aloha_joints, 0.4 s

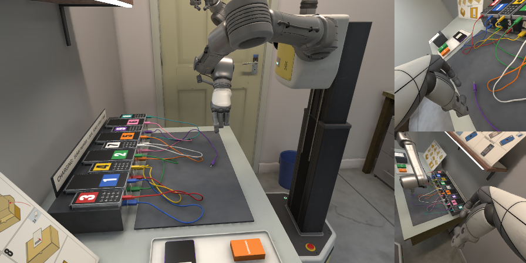R joints 81 68 -27 102 -72 93 -160, 478 -170 519, -13 12 -98, 72 69 0, 12, tips 16 31 122, 18 71 124, 7 47 80, -11 44 71. L joints 86 62 -99 124 -105 102 -14, 436 294 119, 0 2 -100, -7 -100 -2, 11, tips 17 -32 122, 18 -70 124, 7 -47 80, -10 -43 72. Torso joints 770. Base. Camera 516 1117 487, -1 -91 -41, -100 1 0
[1.501, 1.085, -1.732, 2.163, -1.840, 1.772, -0.237, 0.10, 0.017, -0.032, 0.122, 0.018, -0.070, 0.124, 0.007, -0.047, 0.080, -0.010, -0.043, 0.072, 1.405, 1.186, -0.475, 1.776, -1.258, 1.625, -2.793, 0.12, 0.016, 0.031, 0.122, 0.018, 0.071, 0.124, 0.007, 0.047, 0.080, -0.011, 0.044, 0.071, 0.770, 0.000, 0.000, 0.000]

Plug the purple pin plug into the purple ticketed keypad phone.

[1.427, 1.079, -1.743, 1.924, -1.585, 1.729, 0.076, 0.10, 0.016, -0.032, 0.122, 0.018, -0.070, 0.124, 0.007, -0.047, 0.080, -0.010, -0.043, 0.072, 1.405, 1.186, -0.475, 1.777, -1.258, 1.624, -2.792, 0.11, 0.017, 0.030, 0.122, 0.018, 0.071, 0.124, 0.007, 0.047, 0.080, -0.011, 0.044, 0.071, 0.771, 0.000, 0.000, 0.000]
